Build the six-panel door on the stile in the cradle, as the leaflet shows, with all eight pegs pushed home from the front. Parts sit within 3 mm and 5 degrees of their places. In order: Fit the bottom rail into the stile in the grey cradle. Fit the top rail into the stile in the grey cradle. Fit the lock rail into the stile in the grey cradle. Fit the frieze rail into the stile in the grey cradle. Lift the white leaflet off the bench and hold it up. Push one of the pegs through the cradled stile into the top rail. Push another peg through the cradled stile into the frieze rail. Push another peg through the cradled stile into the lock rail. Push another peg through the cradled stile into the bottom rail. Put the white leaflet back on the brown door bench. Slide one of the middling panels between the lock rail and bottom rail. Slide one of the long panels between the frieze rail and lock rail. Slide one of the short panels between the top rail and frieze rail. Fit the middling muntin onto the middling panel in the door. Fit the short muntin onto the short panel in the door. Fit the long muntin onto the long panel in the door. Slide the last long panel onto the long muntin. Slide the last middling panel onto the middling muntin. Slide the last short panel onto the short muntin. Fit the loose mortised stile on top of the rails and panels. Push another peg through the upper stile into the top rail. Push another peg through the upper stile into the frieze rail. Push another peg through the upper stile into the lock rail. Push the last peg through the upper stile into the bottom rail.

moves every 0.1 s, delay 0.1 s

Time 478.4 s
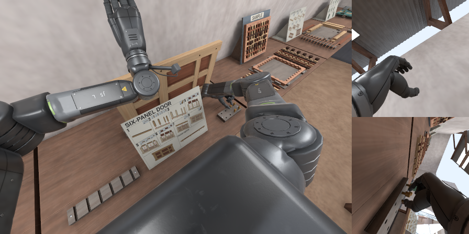C555 R593654382564556448563501578015t515526624i515568625m506544574r490541566l479539560e576574336 L463527357457499590493600497060t515491624i521416626m504416626r488416622l473413609e413549273 E465555

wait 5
R500499499501500500500t500502500i500499500
Rt500504500i500497500
Ri500497500
Rt500503500i500497500
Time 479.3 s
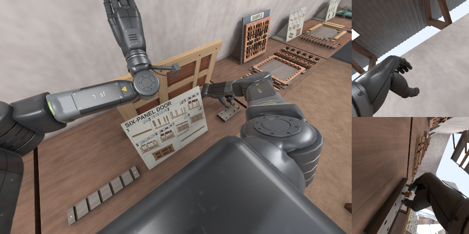C555 R593654382564557449562500578012t515528624i516566625m506544574r490541566l479539560e576574336 L463527357457499590493600498060t515491624i521416626m504416626r488416622l473413609e413549273 E465555

Rt500503500i500496500
Rt500503500
Rt500503500i500496500
Rt500503500i500496500
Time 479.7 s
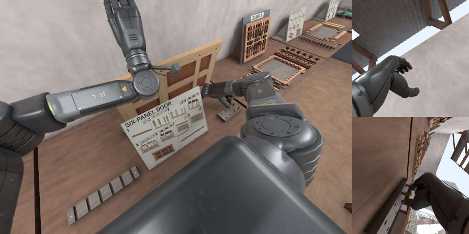C555 R593654382564557449562500578007t515531624i516562625m506544574r490541566l479539560e576574336 L463527357457499590493600498060t515491624i521416626m504416626r488416622l473413609e413549273 E465555

Rt500503500i500496500
Rt500499500i500499500
Rt500504499i501496499m500500499r500500499l500501499
Rt500508497i501492497m500500497r500500497l501500497
